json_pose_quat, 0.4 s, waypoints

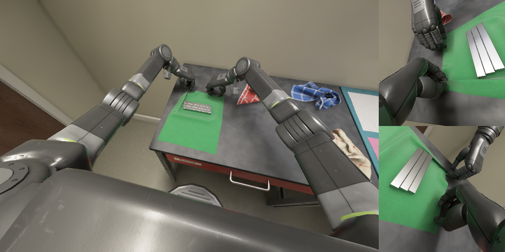R 610 11 860, 15 -4 -99, 14 99 -2, 27, tips 15 26 125, 21 68 125, 4 69 125, -13 70 122, -28 71 109. L 616 163 856, 1 -2 -100, -34 94 -2, 0, tips 17 -48 121, 23 -58 126, 5 -47 121, -13 -49 122, -28 -52 110. Base. Head 14 58. Camera 68 17 1410, 50 13 -86, 24 -97 0
{"right": {"position": [0.610, 0.011, 0.860], "rotation": [0.075, 0.070, 0.995, -0.014], "gripper": 0.027, "thumb": [0.015, 0.026, 0.125], "index": [0.021, 0.068, 0.125], "middle": [0.004, 0.069, 0.125], "ring": [-0.013, 0.070, 0.122], "little": [-0.028, 0.071, 0.109]}, "left": {"position": [0.616, 0.163, 0.856], "rotation": [0.002, -0.175, 0.985, -0.008], "gripper": 0.000, "thumb": [0.017, -0.048, 0.121], "index": [0.023, -0.058, 0.126], "middle": [0.005, -0.047, 0.121], "ring": [-0.013, -0.049, 0.122], "little": [-0.028, -0.052, 0.110]}, "base": [0.000, 0.000, 0.000], "head": [0.238, 1.009]}

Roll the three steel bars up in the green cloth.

{"right": {"position": [0.611, 0.005, 0.859], "rotation": [0.058, 0.097, 0.994, -0.003], "gripper": 0.037, "thumb": [0.015, 0.021, 0.125], "index": [0.021, 0.073, 0.126], "middle": [0.004, 0.073, 0.126], "ring": [-0.013, 0.074, 0.122], "little": [-0.027, 0.075, 0.109]}, "left": {"position": [0.616, 0.163, 0.853], "rotation": [0.002, -0.175, 0.985, -0.006], "thumb": [0.020, -0.075, 0.105], "index": [0.019, -0.035, 0.116], "little": [-0.028, -0.051, 0.110]}}
